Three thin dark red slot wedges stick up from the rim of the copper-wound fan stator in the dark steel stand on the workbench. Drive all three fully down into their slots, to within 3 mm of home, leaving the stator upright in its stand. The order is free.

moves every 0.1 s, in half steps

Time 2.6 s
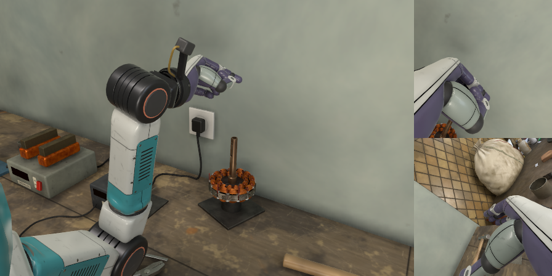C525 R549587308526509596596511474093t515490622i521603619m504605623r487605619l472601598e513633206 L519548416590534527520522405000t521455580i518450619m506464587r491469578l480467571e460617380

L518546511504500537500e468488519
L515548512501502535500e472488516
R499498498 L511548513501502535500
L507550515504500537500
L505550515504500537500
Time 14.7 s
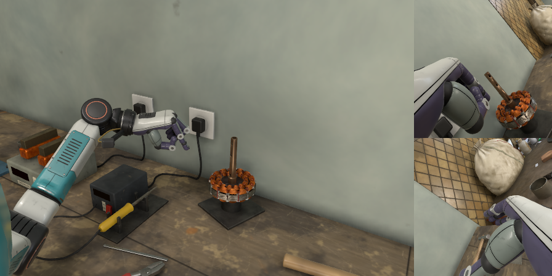C525 R549587308525509596596511474093t515490622i521603619m504605623r487605619l472601598e513633206 L489597448567574505426568494000t521455580i518450619m506464587r491469578l480467571e413617382

L446472491503494478500
L460482494503496484500
L480490496
L496496499499500498500
hold
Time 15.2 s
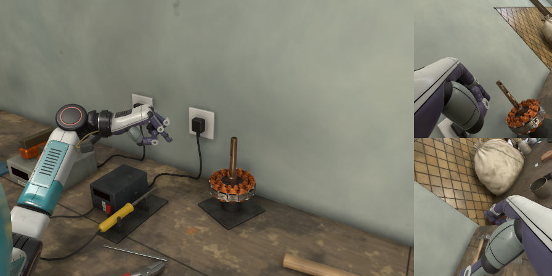C525 R549587308526509596596511474093t515490622i521603619m504605623r487605619l472601598e513633206 L480592446576565509436576493000t521455580i518450619m506464587r491469578l480467571e412622377

L500500500
hold
Lt499500505i499492502m500498503r500500501
Lt498509524i499475504m499488518r499496515l499499506
Lt495534539i500459502m498461534r497477535l497489522
Lt494551534i503461499m498441531r496444540l492462533
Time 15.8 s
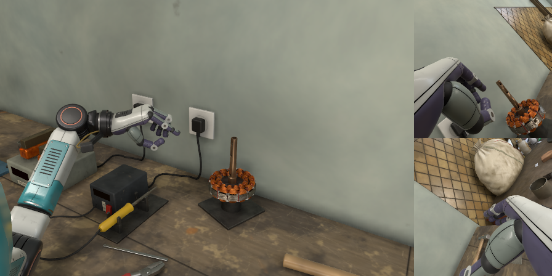C525 R549587308526509596596511474093t515490622i521603619m504605623r487605619l472601598e513633206 L480592446576565509436576493030t518473614i517417623m505439615r489456605l477462587e412622378

Lt496542517i502473496m499446516r498441526l493441522
Lt499523502i502486496r499451506l496448506
Lt500510499i502494498r500478498
Lm500496499r500489497l500489496
Ll499493497
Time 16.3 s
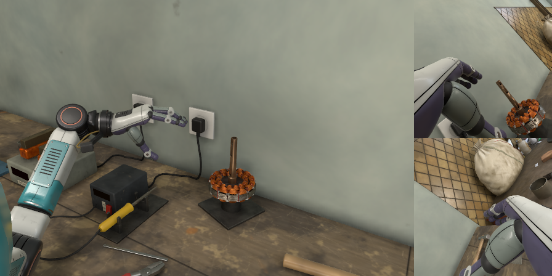C525 R549587308526509596596511474093t515490622i521603619m504605623r487605619l472601598e513633206 L480592446576565509436576493093t515509622i521397619m504395623r487396620l472402600e412622378

Li501499500
hold
hold
hold
hold
